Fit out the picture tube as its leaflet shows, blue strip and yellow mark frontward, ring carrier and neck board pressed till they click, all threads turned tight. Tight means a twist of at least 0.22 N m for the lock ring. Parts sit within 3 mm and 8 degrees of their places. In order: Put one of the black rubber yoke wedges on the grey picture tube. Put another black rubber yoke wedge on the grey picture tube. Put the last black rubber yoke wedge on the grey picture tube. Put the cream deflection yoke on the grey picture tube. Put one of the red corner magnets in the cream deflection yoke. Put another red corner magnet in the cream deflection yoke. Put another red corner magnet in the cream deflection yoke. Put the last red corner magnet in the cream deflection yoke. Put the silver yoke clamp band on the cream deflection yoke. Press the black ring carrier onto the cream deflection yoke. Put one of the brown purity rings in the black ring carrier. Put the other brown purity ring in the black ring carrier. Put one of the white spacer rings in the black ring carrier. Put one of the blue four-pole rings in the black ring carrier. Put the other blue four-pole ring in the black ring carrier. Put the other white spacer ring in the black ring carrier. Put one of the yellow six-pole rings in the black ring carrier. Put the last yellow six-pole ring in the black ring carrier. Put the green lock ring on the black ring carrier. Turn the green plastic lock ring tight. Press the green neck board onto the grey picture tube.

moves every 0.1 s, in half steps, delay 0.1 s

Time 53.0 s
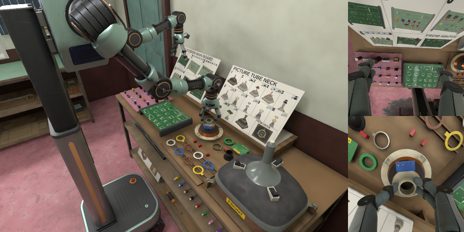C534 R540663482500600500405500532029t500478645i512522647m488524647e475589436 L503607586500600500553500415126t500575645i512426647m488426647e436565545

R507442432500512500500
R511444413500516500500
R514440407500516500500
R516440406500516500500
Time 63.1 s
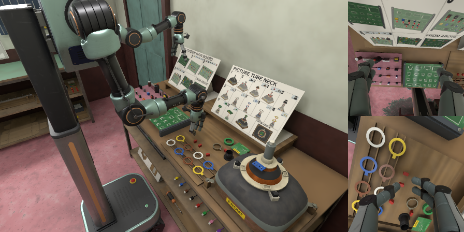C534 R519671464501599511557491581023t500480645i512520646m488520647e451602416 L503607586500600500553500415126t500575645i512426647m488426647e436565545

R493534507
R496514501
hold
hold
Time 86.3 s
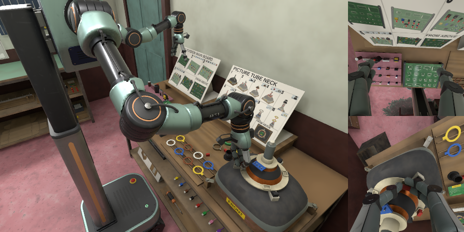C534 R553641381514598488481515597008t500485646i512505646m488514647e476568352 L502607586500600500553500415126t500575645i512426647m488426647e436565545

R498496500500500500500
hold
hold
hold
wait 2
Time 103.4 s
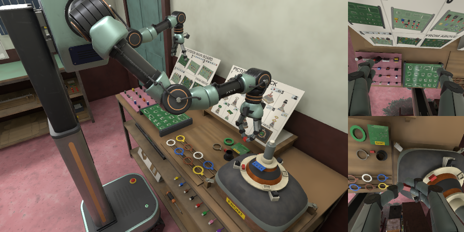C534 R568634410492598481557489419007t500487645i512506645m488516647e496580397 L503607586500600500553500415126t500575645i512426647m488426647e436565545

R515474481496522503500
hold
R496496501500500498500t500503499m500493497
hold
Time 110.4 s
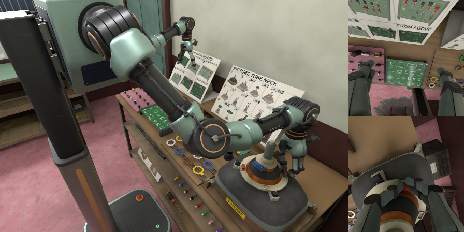C534 R591644373505599491519490402007t500486645i512506645m488515647e513584349 L514611557500600500558500419126t500575645i512426647m488426647e450569511

R507490503487500534500
R503492504487500534500
R498492502491500522500
R496488501
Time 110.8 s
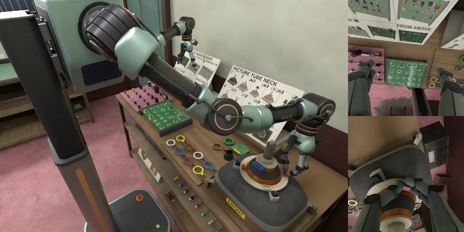C534 R593642373482597482522486403007t500486645i512506645m488516647e524578365 L514611557500600500558500419126t500575645i512426647m488426647e450569511

hold
R495494497500500500500
hold
Rt500504499m500493497
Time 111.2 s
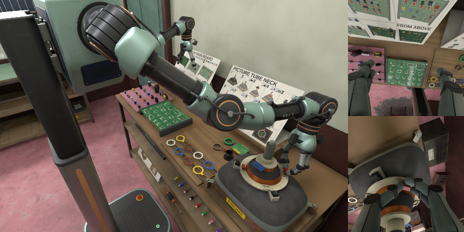C534 R592641373480596482522486404007t500486645i512506645m488516647e526576367 L513611556500600500558500419126t500575645i512426647m488426647e450569511

hold
R496496501
R494496501500502498500
R494502499497504496500 L496498499
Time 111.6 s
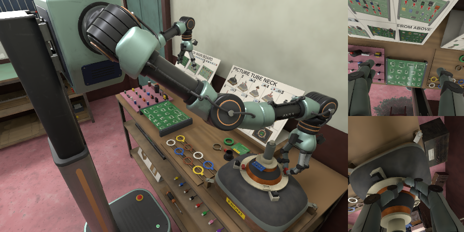C534 R592641373480596481522486403007t500486646i512506645m488515647e526576367 L514611557500600500558500419126t500575645i512426647m488426647e450569511

R496506499497504496500
R496506501
R496502501
R498500502
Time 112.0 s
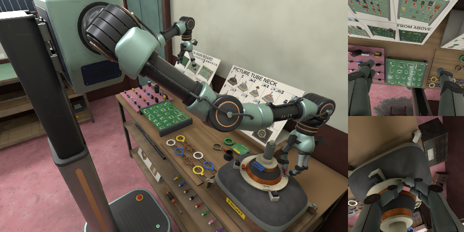C534 R592643373481596481520484403007t500486646i512506645m488515647e525577367 L514611557500600500558500419126t500575645i512426647m488426647e450569511

R500500502
R498500502
R496500501501500494500
R493502497505500481500
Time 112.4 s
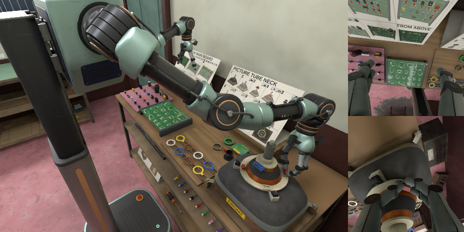C534 R592643374482596481520484403007t500487646i512506645m488515647e526576368 L514611557500600500558500419126t500575645i512426647m488426647e450569511

R489502496510500472500
R485500494513500468500
R485500494513500468500
R488502498509502480500
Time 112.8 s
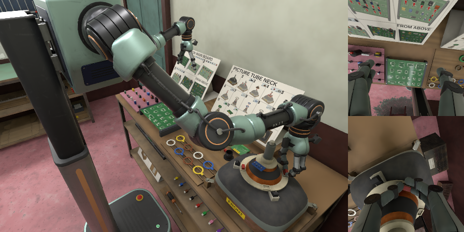C534 R592643373504599488517488402007t500487646i512506645m488515647e514584352 L513611556500600500558500419126t500575645i512426647m488426647e450569511

R492502499505500493500
R496504499502500500500
R496504499
R496502499499500504500
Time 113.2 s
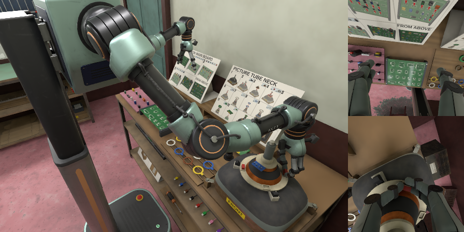C534 R591644373507599490516489402007t500487646i512506645m488515647e513584349 L514611557500600500558500419126t500575645i512426647m488426647e450569511

R500494500492500515500
R504488501486500528500
R505490503486500537500
R502492502489500532500
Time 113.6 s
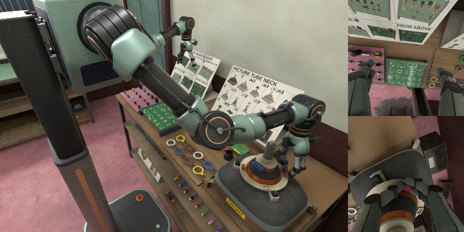C534 R592643373494599485518486403007t500486646i512506645m488515647e518582357 L513611556500600500558500419126t500575645i512426647m488426647e450569511

R498490502493500519500
R496488501497500507500
R496490499
hold
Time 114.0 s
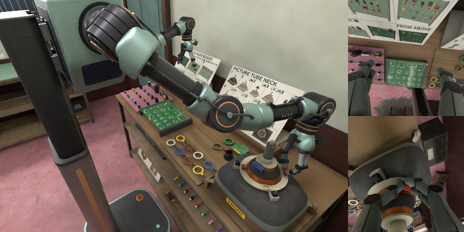C534 R592642373481596481520484403007t500486646i512506645m488515647e525577367 L514611557500600500558500419126t500575645i512426647m488426647e450569511

hold
hold
Rm500495499
hold
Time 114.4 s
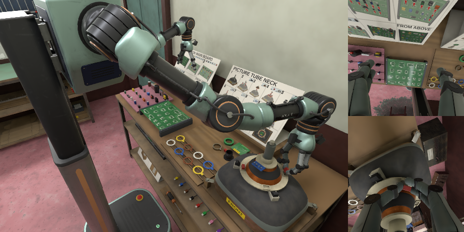C534 R592641373481596481520484403007t500486646i512506645m488515647e525577367 L514611557500600500558500419126t500575645i512426647m488426647e450569511

R494486499
R494468499
R496462511500496498500
R495466531499488496500
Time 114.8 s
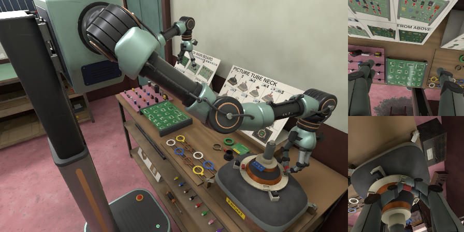C534 R592638373482596481520484403007t500486646i512506645m488516647e525577366 L514611556500600500558500419126t500575645i512426647m488426647e450569511

R485478557500476490500m500493498
R470488582501464484500
R454500592503456481500
R444510594507452479500
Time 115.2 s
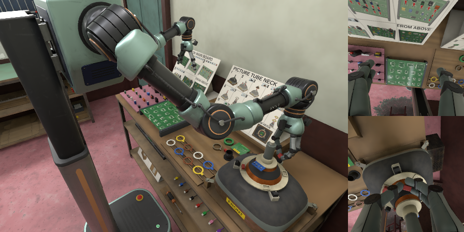C534 R589634387494598479538482409007t500486646i512506645m488515647e520583367 L514611557500600500558500419126t500575645i512426647m488426647e450569511

R437522587509452480500
R432530580509452480500
R429536574509452482500
R426542570511452482500
